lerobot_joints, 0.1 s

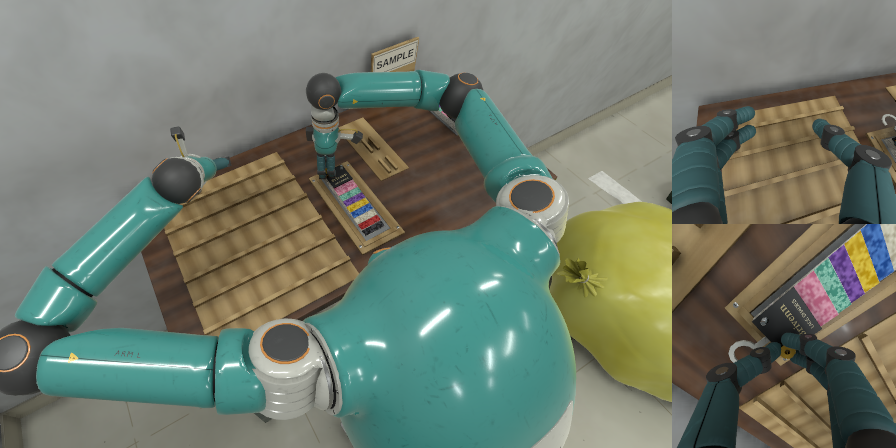R joints 99 47 -62 96 -91 99 107, 500 -86 57, 0 0 -100, -80 60 0, 3, tips 0 -11 144, 12 5 144, -12 14 146. L joints 94 85 -56 127 -115 62 -33, 558 193 185, 72 -23 -65, -30 -95 0, 63, tips 0 41 146, 12 -40 147, -12 -40 146. Torso joints 429. Base. Camera -96 240 811, 49 -28 -83, -53 -85 -3
{"right_j1.pos": 98.9, "right_j2.pos": 47.4, "right_j3.pos": -61.7, "right_j4.pos": 96.2, "right_j5.pos": -90.9, "right_j6.pos": 98.6, "right_j7.pos": 107.0, "right_grip.pos": 2, "right_thumb_x.pos": 0.0, "right_thumb_y.pos": -10.7, "right_thumb_z.pos": 143.8, "right_index_x.pos": 11.5, "right_index_y.pos": 5.4, "right_index_z.pos": 144.0, "right_middle_x.pos": -11.5, "right_middle_y.pos": 13.6, "right_middle_z.pos": 146.3, "left_j1.pos": 94.1, "left_j2.pos": 85.4, "left_j3.pos": -56.5, "left_j4.pos": 126.9, "left_j5.pos": -115.2, "left_j6.pos": 62.3, "left_j7.pos": -33.3, "left_grip.pos": 50, "left_thumb_x.pos": 0.0, "left_thumb_y.pos": 40.9, "left_thumb_z.pos": 145.5, "left_index_x.pos": 11.5, "left_index_y.pos": -39.7, "left_index_z.pos": 146.5, "left_middle_x.pos": -11.5, "left_middle_y.pos": -39.7, "left_middle_z.pos": 146.5, "t1.pos": 429.3, "forward.pos": 0.0, "left.pos": 0.0, "turn_left.pos": 0.0}

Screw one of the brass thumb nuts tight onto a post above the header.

{"right_j1.pos": 99.0, "right_j2.pos": 47.3, "right_j3.pos": -61.9, "right_j4.pos": 96.4, "right_j5.pos": -91.0, "right_j6.pos": 98.9, "right_j7.pos": 112.7, "right_grip.pos": 0, "right_thumb_x.pos": 0.0, "right_thumb_y.pos": 13.0, "right_thumb_z.pos": 131.1, "right_index_x.pos": 11.5, "right_index_y.pos": -2.1, "right_index_z.pos": 141.1, "right_middle_x.pos": -11.5, "right_middle_y.pos": -12.6, "right_middle_z.pos": 132.3, "left_j1.pos": 94.1, "left_j2.pos": 85.4, "left_j3.pos": -56.5, "left_j4.pos": 127.0, "left_j5.pos": -115.2, "left_j6.pos": 62.4, "left_j7.pos": -33.3, "left_grip.pos": 50, "left_thumb_x.pos": 0.0, "left_thumb_y.pos": 41.1, "left_thumb_z.pos": 145.5, "left_index_x.pos": 11.5, "left_index_y.pos": -39.7, "left_index_z.pos": 146.5, "left_middle_x.pos": -11.5, "left_middle_y.pos": -39.7, "left_middle_z.pos": 146.5, "t1.pos": 429.3, "forward.pos": 0.0, "left.pos": 0.0, "turn_left.pos": 0.0}
